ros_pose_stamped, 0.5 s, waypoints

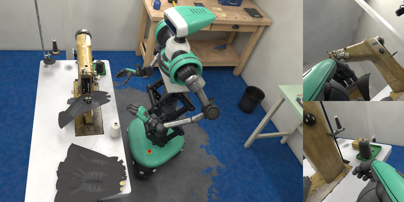R 350 -103 129, 71 29 -64, 38 -93 0, 82, tips 15 -2 125, 21 95 126, 4 95 125, -13 96 122, -28 97 106. L 326 225 167, 66 -59 -46, -34 31 -89, 35, tips 15 -22 124, 21 -72 125, 4 -72 125, -12 -73 122, -28 -75 109. Base. Camera 626 1279 1367, -26 -66 -71, -96 21 16
right_pose: {position: {x: 0.3500, y: -0.1029, z: 0.1289}, orientation: {x: -0.889, y: -0.176, z: -0.415, w: 0.081}}
right_gripper: {position: 0.0820}
right_thumb: {thumb_x: 0.0149, thumb_y: -0.0019, thumb_z: 0.1245}
right_index: {index_x: 0.0210, index_y: 0.0950, index_z: 0.1258}
right_middle: {middle_x: 0.0038, middle_y: 0.0951, middle_z: 0.1251}
right_ring: {ring_x: -0.0128, ring_y: 0.0960, ring_z: 0.1220}
right_little: {little_x: -0.0281, little_y: 0.0966, little_z: 0.1064}
left_pose: {position: {x: 0.3264, y: 0.2251, z: 0.1673}, orientation: {x: -0.349, y: 0.779, z: -0.475, w: 0.214}}
left_gripper: {position: 0.0351}
left_thumb: {thumb_x: 0.0154, thumb_y: -0.0218, thumb_z: 0.1244}
left_index: {index_x: 0.0212, index_y: -0.0717, index_z: 0.1253}
left_middle: {middle_x: 0.0039, middle_y: -0.0720, middle_z: 0.1251}
left_ring: {ring_x: -0.0122, ring_y: -0.0725, ring_z: 0.1218}
left_little: {little_x: -0.0277, little_y: -0.0746, little_z: 0.1091}
base: {forward: 0.0000, left: 0.0000, turn_left: 0.000}

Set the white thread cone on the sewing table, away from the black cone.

right_pose: {position: {x: 0.3501, y: -0.1026, z: 0.1289}, orientation: {x: -0.889, y: -0.176, z: -0.415, w: 0.081}}
right_gripper: {position: 0.0821}
right_thumb: {thumb_x: 0.0150, thumb_y: -0.0023, thumb_z: 0.1245}
right_index: {index_x: 0.0210, index_y: 0.0952, index_z: 0.1258}
right_middle: {middle_x: 0.0038, middle_y: 0.0953, middle_z: 0.1251}
right_ring: {ring_x: -0.0127, ring_y: 0.0962, ring_z: 0.1220}
right_little: {little_x: -0.0275, little_y: 0.0959, little_z: 0.1065}
left_pose: {position: {x: 0.3267, y: 0.2253, z: 0.1671}, orientation: {x: -0.349, y: 0.779, z: -0.475, w: 0.214}}
left_thumb: {thumb_x: 0.0153, thumb_y: -0.0218, thumb_z: 0.1244}
left_index: {index_x: 0.0213, index_y: -0.0721, index_z: 0.1254}
left_middle: {middle_x: 0.0038, middle_y: -0.0719, middle_z: 0.1249}
left_little: {little_x: -0.0276, little_y: -0.0747, little_z: 0.1091}
base: {forward: -0.0245, left: 0.1095, turn_left: 0.000}
